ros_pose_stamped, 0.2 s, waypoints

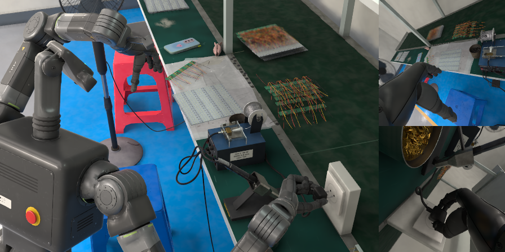R 405 -603 109, 74 -64 -21, 64 77 -8, 29, tips 17 24 124, 23 69 125, 7 68 125, -10 43 56, -22 42 51. L 430 -75 291, 0 0 -100, -100 0 0, 96, tips 15 12 123, 21 -106 124, 4 -106 125, -13 -107 122, -28 -104 102. Camera -507 -830 999, 67 44 -59, 53 -85 -4
right_pose: {position: {x: 0.4047, y: -0.6031, z: 0.1086}, orientation: {x: 0.241, y: 0.741, z: -0.241, w: 0.579}}
right_gripper: {position: 0.0294}
right_thumb: {thumb_x: 0.0166, thumb_y: 0.0242, thumb_z: 0.1241}
right_index: {index_x: 0.0235, index_y: 0.0692, index_z: 0.1253}
right_middle: {middle_x: 0.0067, middle_y: 0.0681, middle_z: 0.1255}
right_ring: {ring_x: -0.0099, ring_y: 0.0427, ring_z: 0.0561}
right_little: {little_x: -0.0219, little_y: 0.0421, little_z: 0.0507}
left_pose: {position: {x: 0.4303, y: -0.0750, z: 0.2908}, orientation: {x: -0.707, y: 0.707, z: 0.001, w: 0.001}}
left_gripper: {position: 0.0960}
left_thumb: {thumb_x: 0.0150, thumb_y: 0.0120, thumb_z: 0.1231}
left_index: {index_x: 0.0211, index_y: -0.1056, index_z: 0.1242}
left_middle: {middle_x: 0.0040, middle_y: -0.1062, middle_z: 0.1253}
left_ring: {ring_x: -0.0126, ring_y: -0.1069, ring_z: 0.1215}
left_little: {little_x: -0.0282, little_y: -0.1044, little_z: 0.1022}

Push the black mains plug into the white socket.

right_pose: {position: {x: 0.4092, y: -0.6080, z: 0.1089}, orientation: {x: 0.239, y: 0.741, z: -0.243, w: 0.578}}
right_gripper: {position: 0.0147}
right_thumb: {thumb_x: 0.0154, thumb_y: 0.0642, thumb_z: 0.1072}
right_index: {index_x: 0.0212, index_y: 0.0481, index_z: 0.1183}
right_middle: {middle_x: 0.0057, middle_y: 0.0490, middle_z: 0.1175}
right_ring: {ring_x: -0.0100, ring_y: 0.0429, ring_z: 0.0561}
right_little: {little_x: -0.0216, little_y: 0.0422, little_z: 0.0506}
left_pose: {position: {x: 0.4302, y: -0.0751, z: 0.2908}, orientation: {x: -0.707, y: 0.707, z: 0.002, w: 0.001}}
